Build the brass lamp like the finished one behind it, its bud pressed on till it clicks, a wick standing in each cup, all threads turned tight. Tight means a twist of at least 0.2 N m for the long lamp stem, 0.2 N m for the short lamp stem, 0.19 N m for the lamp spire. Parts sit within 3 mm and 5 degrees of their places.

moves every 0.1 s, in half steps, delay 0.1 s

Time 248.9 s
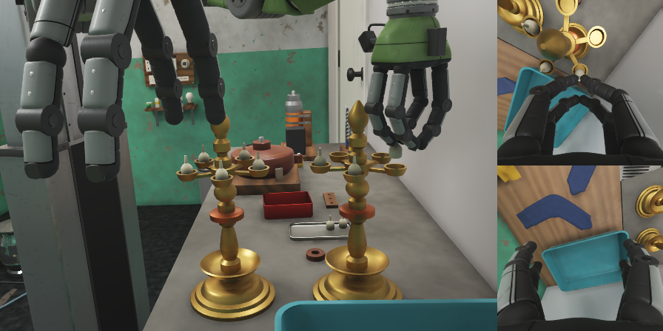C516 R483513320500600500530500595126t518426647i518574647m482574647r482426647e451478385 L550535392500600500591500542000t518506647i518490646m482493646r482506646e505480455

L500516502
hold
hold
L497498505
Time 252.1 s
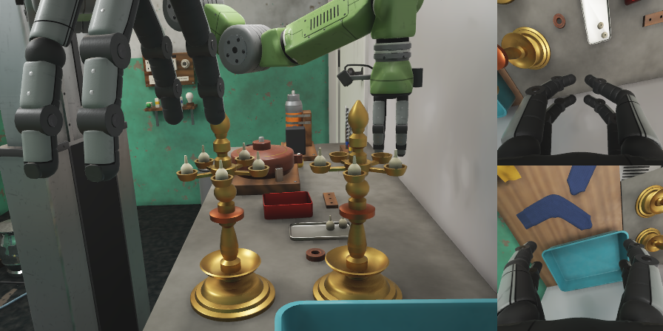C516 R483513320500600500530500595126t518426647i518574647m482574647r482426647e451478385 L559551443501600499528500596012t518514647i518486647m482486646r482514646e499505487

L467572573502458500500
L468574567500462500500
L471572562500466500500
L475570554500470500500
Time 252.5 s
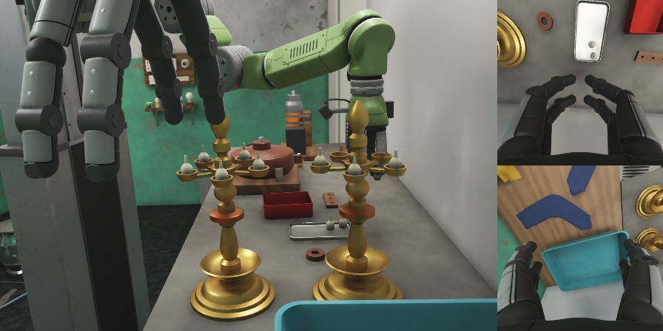C516 R483513320500600500530500595126t518426647i518574647m482574647r482426647e451479385 L552567458500600500497500600012t518514647i518486647m482486646r482514646e488515498

L480566541500476500500
L486558530500482500500
L493544517500488500500
L496532509500492500500
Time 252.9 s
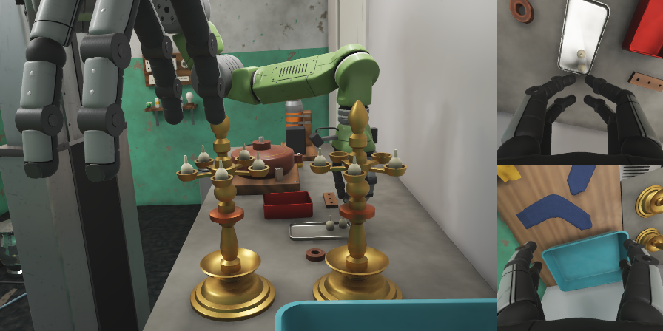C516 R483513321500600500530500595126t518426647i518574647m482574647r482426647e451479385 L549581466500600500480500598012t518514647i518486647m482486646r482514646e481519503

L497518504
L498508502
L498504502
hold
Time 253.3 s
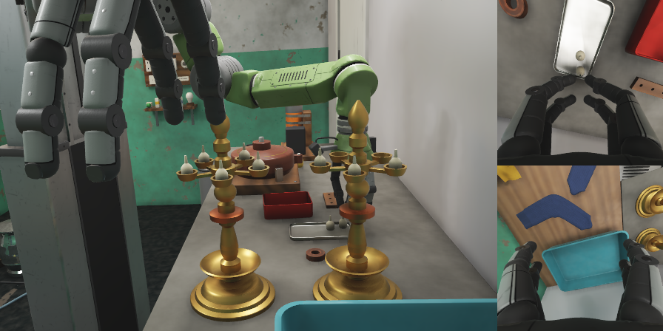C516 R483513320500600500530500595126t518426647i518574647m482574647r482426647e451479385 L549585467500600500478500597012t518514647i518486647m482486646r482514646e481520504

hold
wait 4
L498508502
L496518501
L498522502
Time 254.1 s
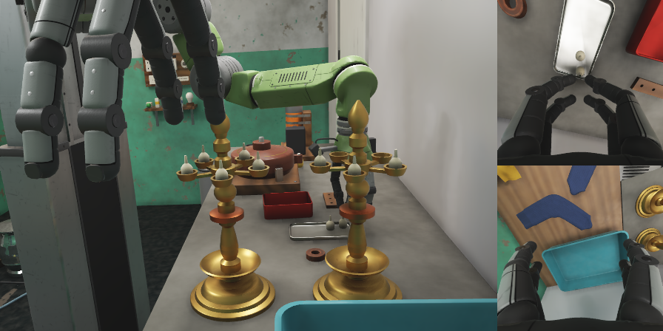C516 R483513320500600500530500595126t518426647i518574647m482574647r482426647e451479385 L548586467500600500478500597012t518514647i518486647m482486646r482514646e481520504

L500520502
L500512502
hold
hold
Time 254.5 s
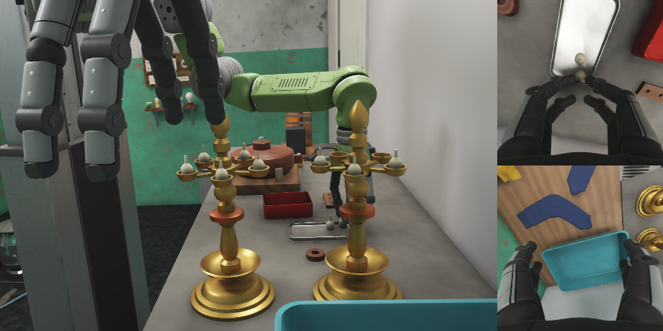C516 R483513320500600500530500595126t518426647i518574647m482574647r482426647e451479385 L548590467500600500478500598012t518514647i518486647m482486646r482514646e481521504

Lt500496500i500503500m500502500r500497500
Lt500494500i500505500m500504500r500495500
Lt500494500i500505500m500504500
Lt500494500i500506500m500504500r500495500
Lt500495500i500506500m500505500r500495500
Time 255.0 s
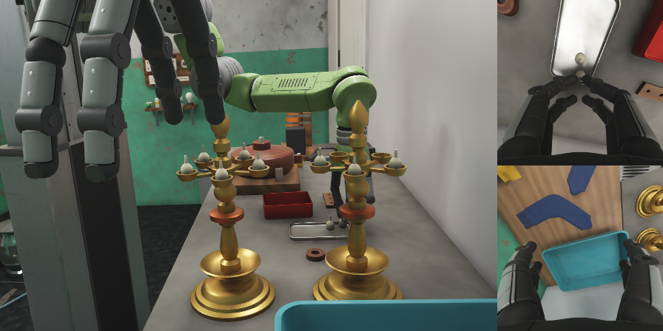C516 R483513320500600500530500595126t518426647i518574647m482574647r482426647e451479385 L548590467500600500478500598004t518509647i518489647m482489646r482510647e481521504

Lt500499499i500501499r500495500
Lm500505500r500496500
Lt500495498i500507498m500503499r500497499
Lt500492498i500510497m500506497r500494497
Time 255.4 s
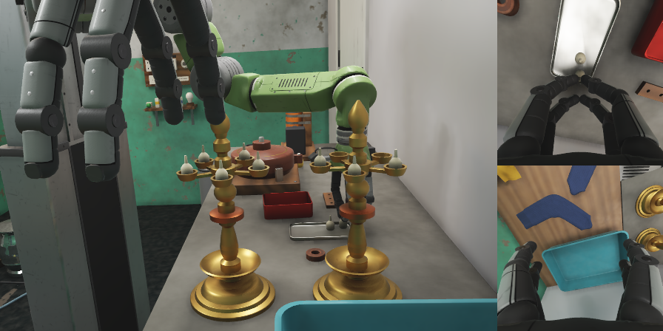C516 R483513320500600500530500595126t518426647i518574647m482574647r482426647e451479385 L548590467500600500478500598002t518508647i518490647m482492647r482506647e481521504

Lt500492498
Li500510496r500494497
hold
hold
hold
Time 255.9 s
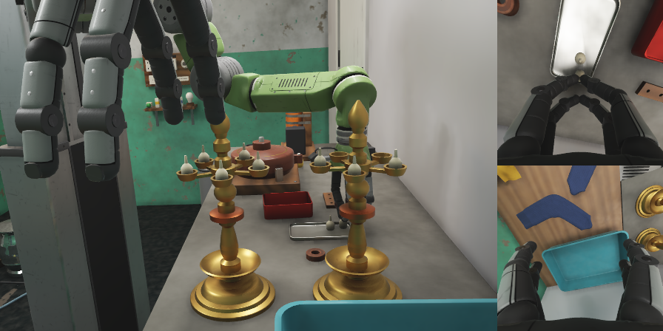C516 R483513320500600500530500595126t518426647i518574647m482574647r482426647e451479385 L548590467500600500478500598000t518506648i518491648m482493646r482506646e481521504

hold
L500500502
L500502500
hold
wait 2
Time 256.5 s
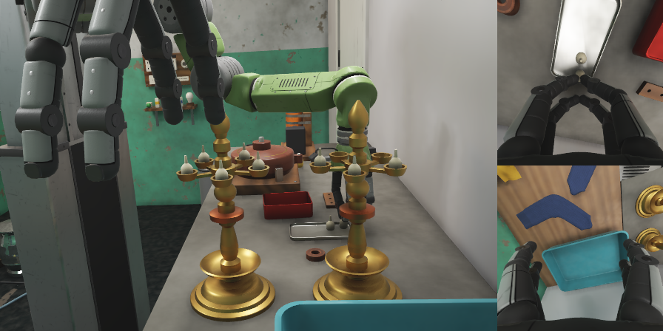C516 R483513320500600500530500595126t518426647i518574647m482574647r482426647e451479385 L548590466500600500478500598000t518506648i518491647m482493646r482506646e481521504

L497486504
L498468502
L501446494
L501428484
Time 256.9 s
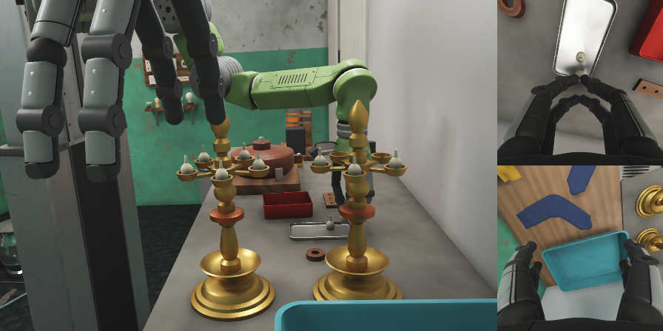C516 R483513320500600500530500595126t518426647i518574647m482574647r482426647e451479385 L548585466500600500478500598000t518506648i518491648m482493646r482506646e481520504

L502412472
L504406458
L506404448
L507406444
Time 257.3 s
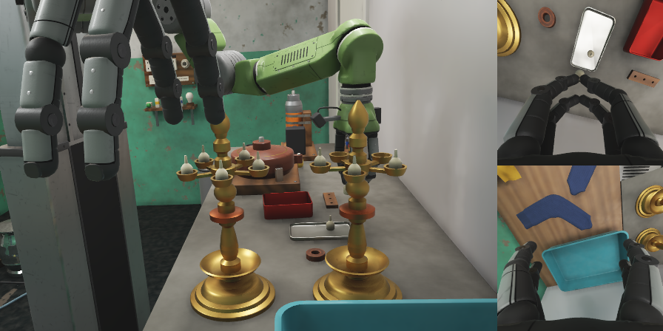C516 R483513321500600500530500595126t518426647i518574647m482574647r482426647e451479385 L549566459501600500478500597000t518506648i518491648m482493646r482506646e484517501

L506408442
L506410442
L504412440
L504414438
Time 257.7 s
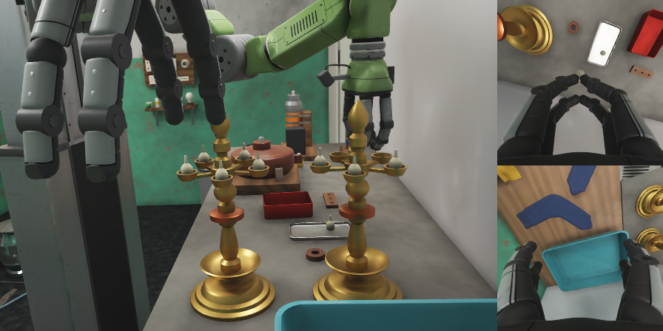C516 R483513320500600500530500595126t518426647i518574647m482574647r482426647e451479385 L551546445500600500478500597000t518506648i518491648m482493646r482506646e492509492

L505418434
L504426429
L502442429
L502458431
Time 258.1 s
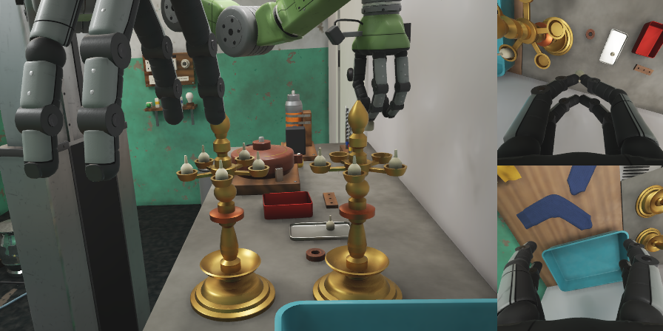C516 R483513320500600500530500595126t518426647i518574647m482574647r482426647e451479385 L552530430500600500478500597000t518506648i518491648m482493646r482505646e499496481

L500478437
L501496445
L500514459
L499526473
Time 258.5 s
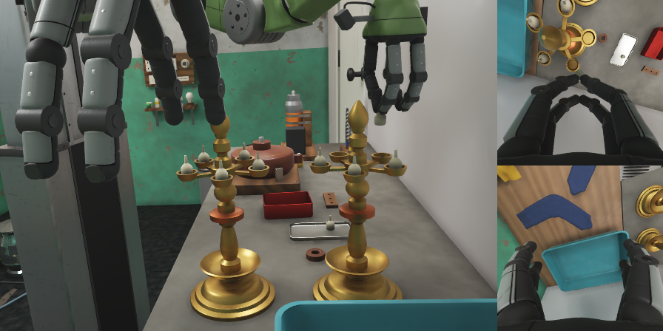C516 R483513320500600500530500595126t518426647i518574647m482574647r482426647e451479385 L552527416500600501478499597000t518506648i518491648m482493646r482505646e503490470

L498530487
L498526498
L497518504
L499508504
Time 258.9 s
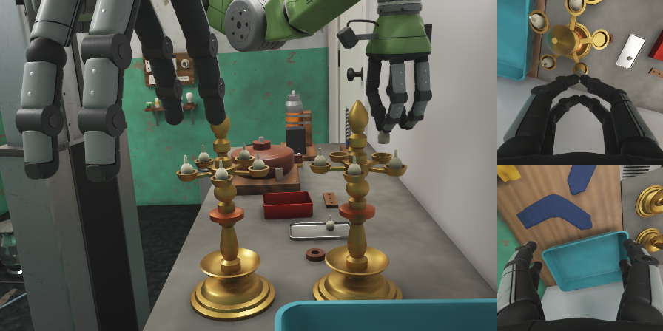C516 R483513320500600500530500595126t518426647i518574647m482574647r482426647e451479385 L552533413500600500478500597000t518506648i518491648m482493646r482505646e504494468

L499504504
hold
hold
hold
hold
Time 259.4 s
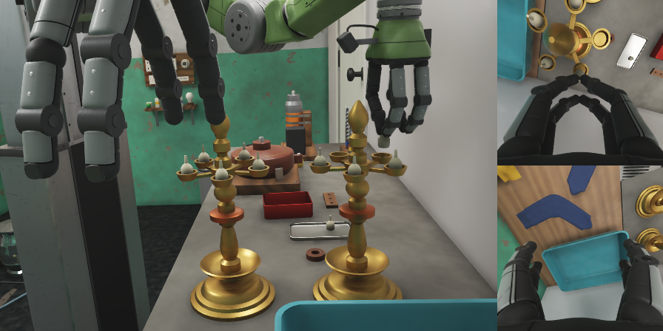C516 R483513320500600500530500595126t518426647i518574647m482574647r482426647e451479385 L553534413500600500478500597000t518506648i518491648m482493646r482505646e504495468

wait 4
L497496504
hold
hold
hold
L497512505
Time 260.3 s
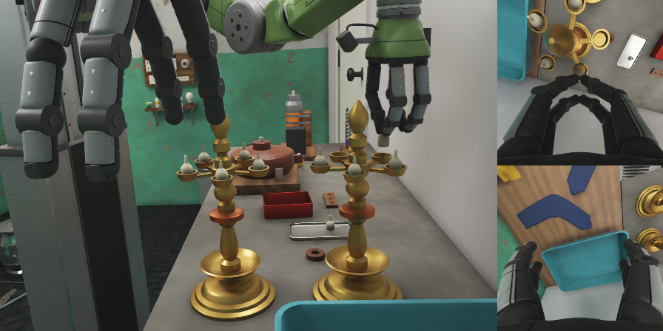C516 R483513320500600500530500595126t518426647i518574647m482574647r482426647e451479385 L552534413500600500478500598000t518506648i518491648m482493646r482505646e504495468

L495524505
L495524505
L497516504
L497508504
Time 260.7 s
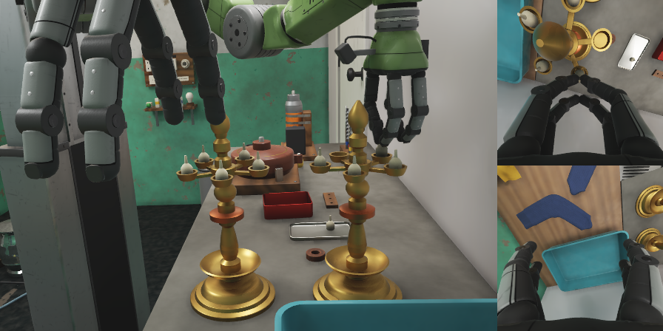C516 R483513320500600500530500595126t518426647i518574647m482574647r482426647e451479385 L552538413500600500478500598000t518506648i518491648m482493646r482505646e503497469

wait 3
Lt500497499i500505498m500503499r500497499
Lt500501500i500501500m500501500r500499500
Li500499500m500499500r500501500
Lt500502500i500498500m500498500r500502500
Lt500502500i500498500m500497500r500502500
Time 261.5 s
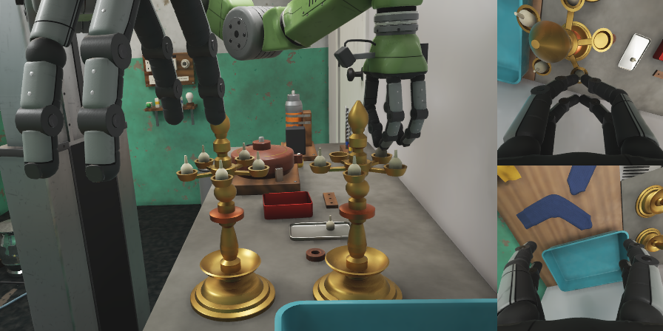C516 R483513320500600500530500595126t518426647i518574647m482574647r482426647e451479385 L552539413500600500478500597002t518508648i518490648m482492647r482507647e503497469

Lt500503500i500497500m500497500r500503500
Lt500507499i500494499m500493500r500507500
Lt500505499i500497499m500495500
Lm500497500
hold
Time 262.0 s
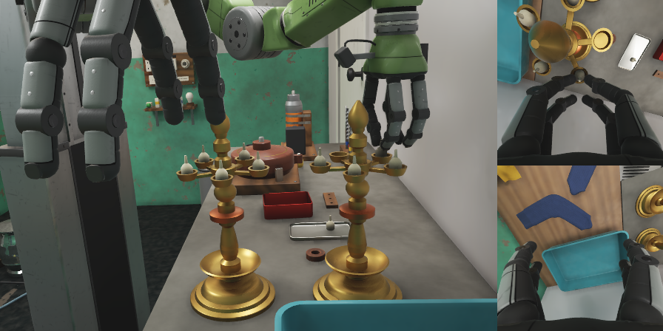C516 R483513320500600500530500595126t518426647i518574647m482574647r482426647e451479385 L552539413500600500478500597013t518514647i518485647m482486647r482512647e503497469

L499486504
L499460504
L497446514
L494446529500498500500
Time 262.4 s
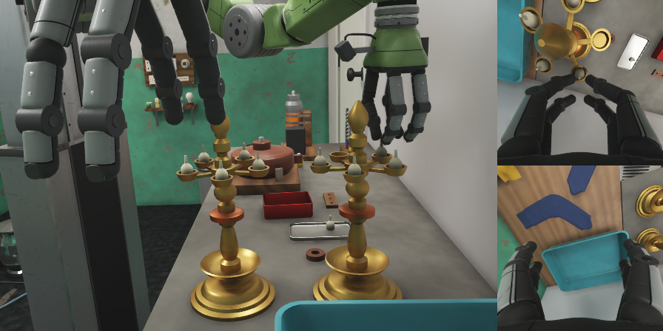C516 R483513320500600500530500595126t518426647i518574647m482574647r482426647e451479385 L552535413500600500478500598013t518515647i518485647m482486647r482514647e503496469

L491466553500496500500
L487494577500496500500
L481524592
L479546594502496500500
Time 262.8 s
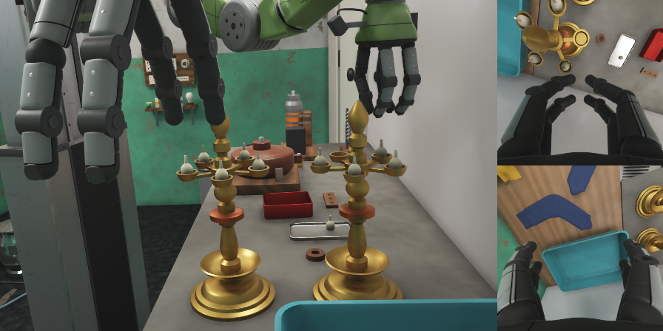C516 R483513320500600500530500595126t518426647i518574647m482574647r482426647e451478385 L550528424501600499476501597013t518515647i518485647m482486647r482514647e500494476

L478562587502494500500
L480574580502494500500
L481580574502494502500
L482584570502494502500
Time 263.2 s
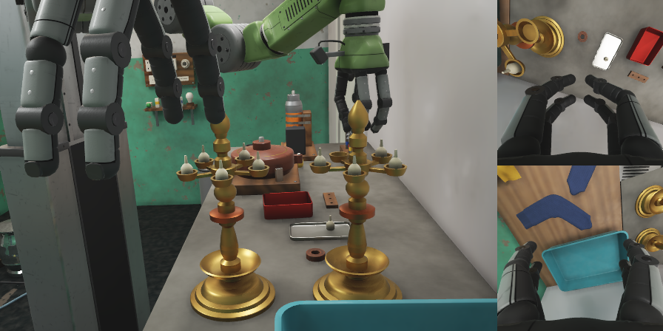C516 R483513321500600500530500595126t518426647i518574647m482574647r482426647e451478385 L546541442501600499472501596013t518515647i518485647m482486647r482514647e491506490

L483586566500494500500
L486588560
L487590556500496500500
L488588549500494500500
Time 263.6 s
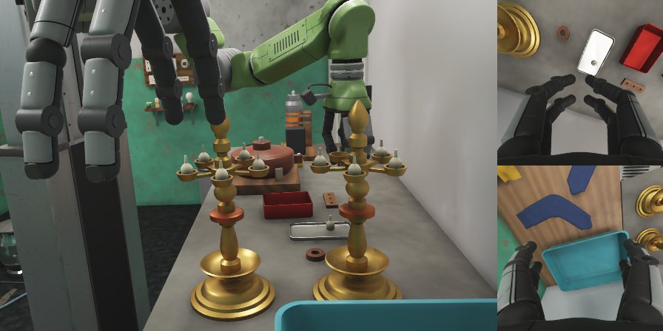C516 R483513320500600500530500595126t518426647i518574647m482574647r482426647e451479385 L543560456500600500469500595013t518515647i518485647m482486647r482514647e482517500

L490580539
L493570527500498498500
L496556518500498498500
L498542510
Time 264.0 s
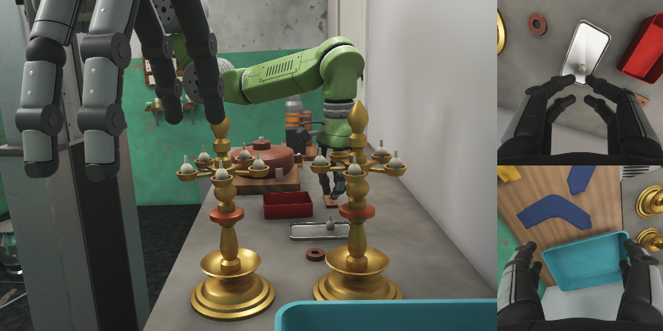C516 R483513321500600500530500595126t518426647i518574647m482574647r482426647e451479385 L541578465500600500466500594013t518515647i518485647m482486647r482514647e476522506

L499528506
L497514504
L498506502
hold
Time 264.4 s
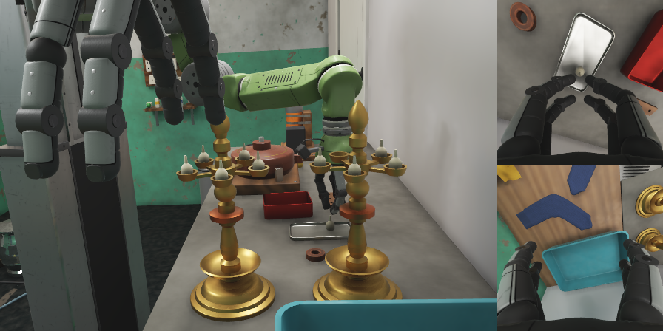C516 R483513320500600500530500595126t518426647i518574647m482574647r482426647e451479385 L541585466500600500465500594013t518515647i518485647m482486647r482514647e475522506

hold
hold
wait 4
L500508502
L500518502
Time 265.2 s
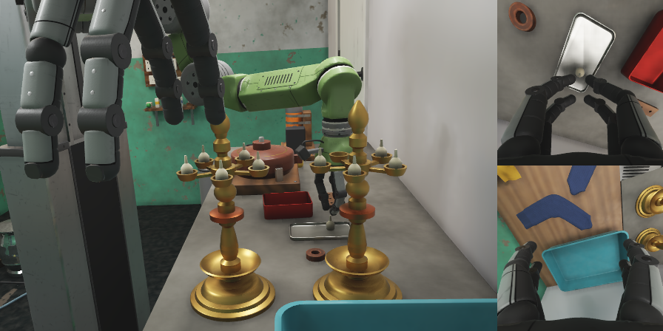C516 R483513320500600500530500595126t518426647i518574647m482574647r482426647e451479385 L541585466500600500465500594013t518515647i518485647m482486647r482514647e475522506

L500522502
L500518500
L500510502500500500500
hold
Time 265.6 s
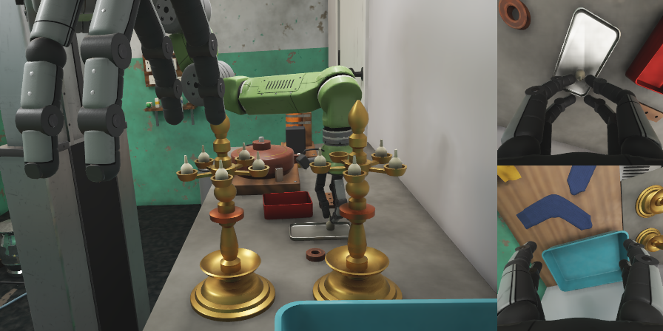C516 R483513320500600500530500595126t518426647i518574647m482574647r482426647e451479385 L541590466500600500465500594013t518515647i518485647m482486647r482514647e475523506

hold
Lt500496500i500504500m500503500r500497500
Lt500494500i500506500m500505500r500495500
Lm500505500r500495500
Lt500494500i500506500m500505500r500494500
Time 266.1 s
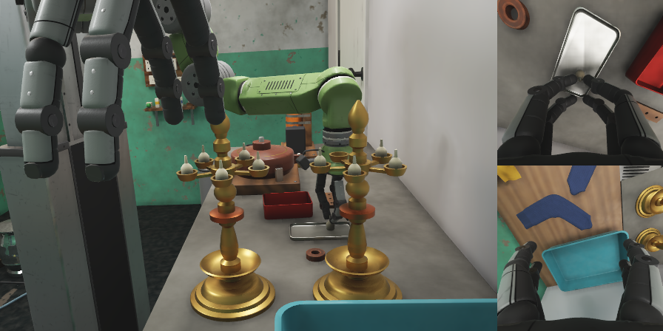C516 R483513320500600500530500595126t518426647i518574647m482574647r482426647e451479385 L541590466500600500465500594006t518510647i518489647m482489647r482512647e475523506

Lt500494500i500506500m500505500r500494500
Lt500499500i500501500m500505500r500495500
Lt500497498i500506497m500503498r500496498
Lt500495496i500509495m500506496r500494496
Lt500494497m500505497
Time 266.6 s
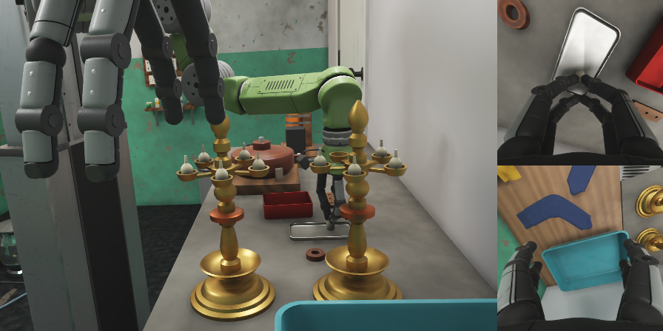C516 R483513320500600500530500595126t518426647i518574647m482574647r482426647e451479385 L541590466500600500465500594001t518508647i518491647m482493647r482506647e475523506

Lt500493498i500509497m500507498r500494498
Lr500494498
hold
hold
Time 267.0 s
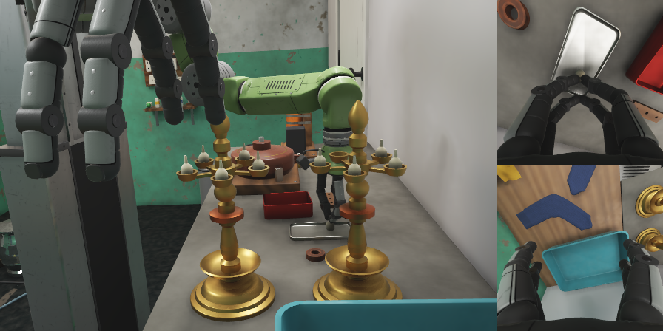C516 R483513320500600500530500595126t518426647i518574647m482574647r482426647e451479385 L541590466500600500465500594000t518507647i518492647m482494646r482506646e475523506

hold
hold
L500502502
L500502500
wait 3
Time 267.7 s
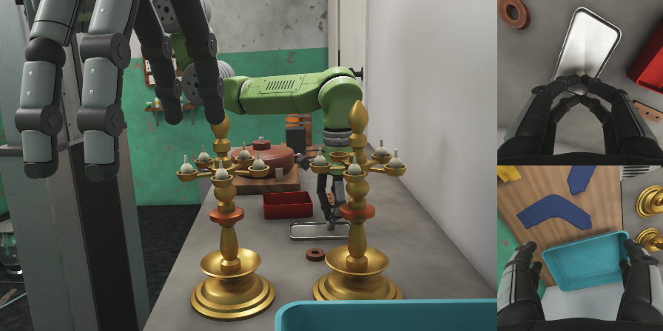C516 R483513320500600500530500595126t518426647i518574647m482574647r482426647e451479385 L541590465500600500465500594000t518507647i518492647m482494646r482506646e476523506

L498488502
L498470502500498500500
L498448498500494500500
L498430489500490500500
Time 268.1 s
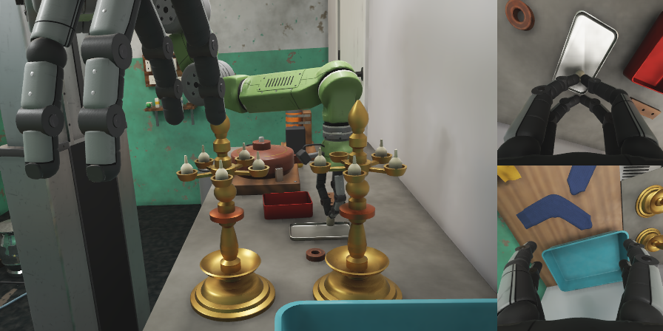C516 R483513320500600500530500595126t518426647i518574647m482574647r482426647e451479385 L541586465500600500464500593000t518507647i518492648m482494646r482506646e475522506

L497414477500484500500
L495406466500478500500
L496404460500474500500
L495406456500472502500
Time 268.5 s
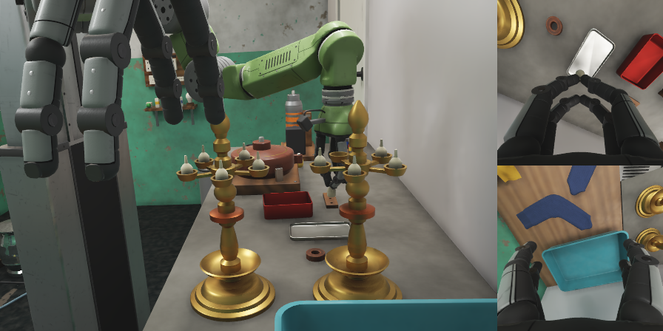C516 R483513321500600500530500595126t518426647i518574647m482574647r482426647e451479385 L540567459501600500452500588000t518507647i518492648m482494646r482506646e478520504

L494406450500470502500
L494408448500470502500
L494410448500470500500
L493412445500470500500
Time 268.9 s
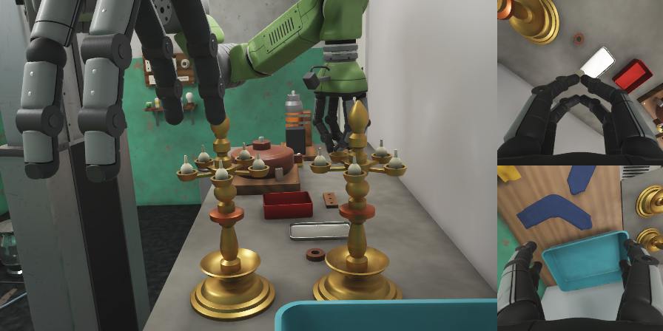C516 R483513320500600500530500595126t518426647i518574647m482574647r482426647e451479385 L539546448500600500434500575000t518507647i518492648m482494646r482506646e484514496

L489418443500472502500
L490426439500474500500
L490442439498478500500
L488460440498482500500
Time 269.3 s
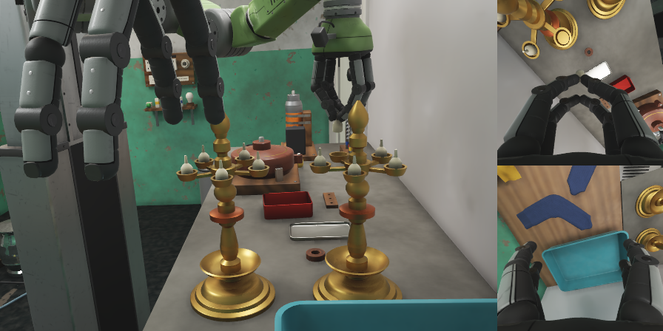C516 R483513321500600500530500595126t518426647i518574647m482574647r482426647e451479385 L537530435500600501419500559000t518507647i518492648m482494646r482506646e488496488

L488478447500486500500e509470463
L489492453498488500500e508482469
L490512467498490500500e504500478
L494528480498492500500e502510488
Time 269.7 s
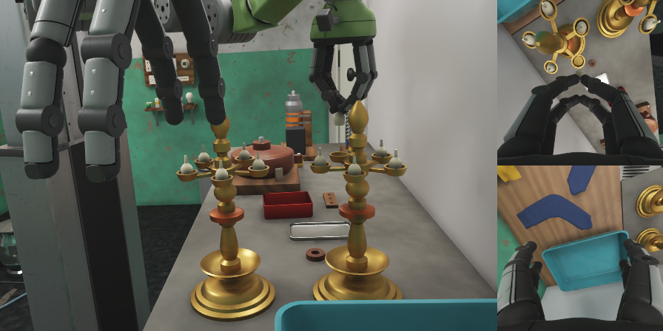C516 R483513320500600500530500595126t518426647i518574647m482574647r482426647e451478385 L535527423500600501414500550000t518507647i518492648m482494646r482506646e490490480

L496528491498494500500
L498526498
L500516502
L500508502
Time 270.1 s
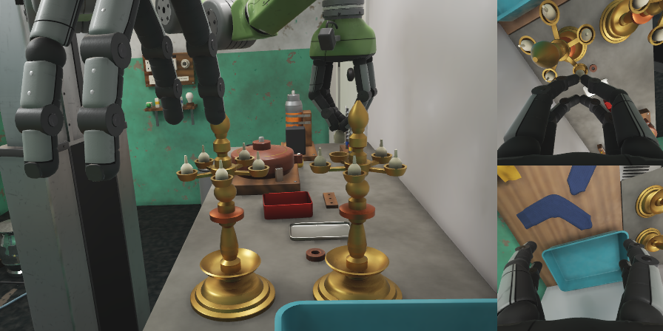C516 R483513320500600500530500595126t518426647i518574647m482574647r482426647e451479385 L535533420500600501412499547000t518507647i518492648m482494646r482506646e490492479

L499504504
hold
hold
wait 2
L498498502
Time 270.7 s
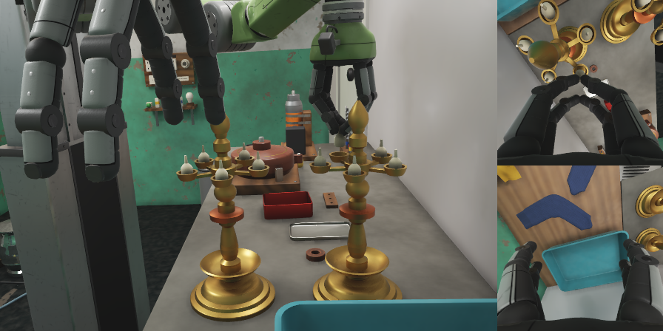C516 R483513320500600500530500595126t518426647i518574647m482574647r482426647e451479385 L535534420500600500412500547000t518507647i518492648m482494646r482506646e490494479

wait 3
L497512504
L497524504
L497524504
L499516504
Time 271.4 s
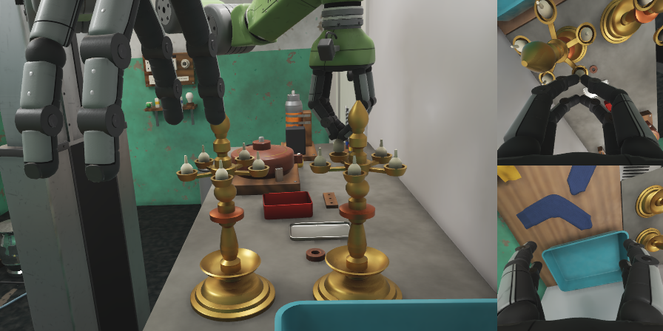C516 R483513320500600500530500595126t518426647i518574647m482574647r482426647e451479385 L534536420500600500412500547000t518507647i518492648m482494646r482506646e490495480

L497508504
hold
hold
L500500502t500497499i500505498m500503499r500497499
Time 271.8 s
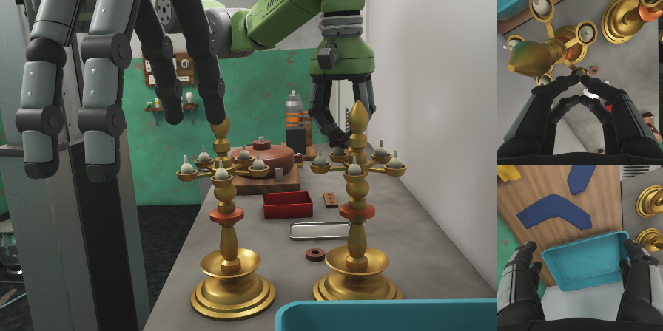C516 R483513320500600500530500595126t518426647i518574647m482574647r482426647e451479385 L534539421500600500412500547000t518507647i518492648m482494646r482506646e489497480

Lt500501500i500501500m500501500r500499500
Li500499500m500499500r500501500
Lt500501500i500498500m500498500r500502500
Lt500502500i500497500m500497500r500502500
